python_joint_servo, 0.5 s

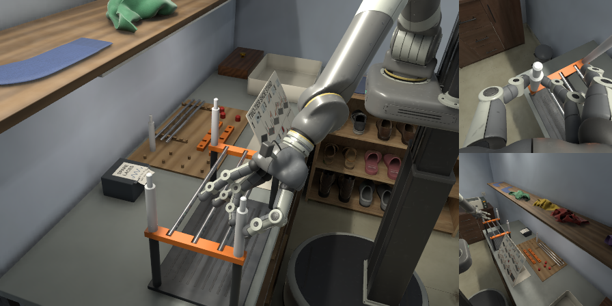R joints -74 43 -8 98 27 -8 77, 381 698 285, 38 62 -69, 85 -52 0, 18, tips 0 -22 176, 30 95 176, 0 19 178, -30 100 175. Torso joints 912. Base. Camera 262 1267 820, 22 -81 -54, -95 -30 5
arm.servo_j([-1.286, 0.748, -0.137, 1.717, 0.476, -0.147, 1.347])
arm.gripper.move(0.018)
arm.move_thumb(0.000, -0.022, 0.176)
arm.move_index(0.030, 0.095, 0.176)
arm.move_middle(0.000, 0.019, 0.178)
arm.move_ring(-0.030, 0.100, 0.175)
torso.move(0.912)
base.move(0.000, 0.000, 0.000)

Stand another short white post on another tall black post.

arm.servo_j([-1.304, 0.671, -0.149, 1.797, 0.484, -0.150, 1.341])
arm.gripper.move(0.038)
arm.move_thumb(0.000, -0.032, 0.176)
arm.move_index(0.030, 0.114, 0.166)
arm.move_middle(0.000, 0.029, 0.178)
arm.move_ring(-0.030, 0.114, 0.166)
